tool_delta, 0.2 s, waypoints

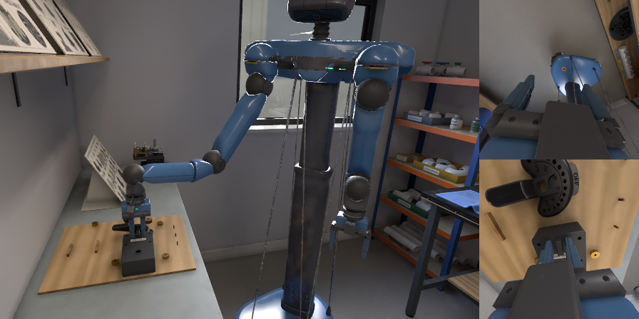R -345 604 998, 0 100 0, 95 0 31, 26. L 387 587 912, 0 100 0, -89 0 45, 94. Base. Camera 1541, 1 30 95, 100 -4 0

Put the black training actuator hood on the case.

R500500500500500500477 L500500500 B500500500
